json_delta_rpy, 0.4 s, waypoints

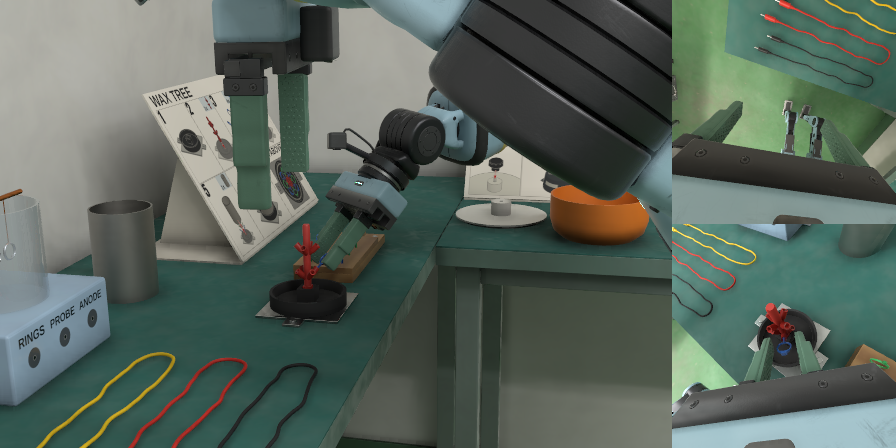R 530 -269 66, 53 47 -71, 66 -75 -1, 31. L 459 259 292, 0 0 -100, 0 -100 0, 110. Base. Camera 310 859 416, 17 -95 -26, -98 -17 -2

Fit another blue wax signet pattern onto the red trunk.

{"right": {"position": {"x": -2.9, "y": -3.3, "z": 3.0}, "rotation": {"roll": 0.0, "pitch": 0.0, "yaw": -0.5}}, "left": {"position": {"x": -0.2, "y": 0.1, "z": 0.3}}}
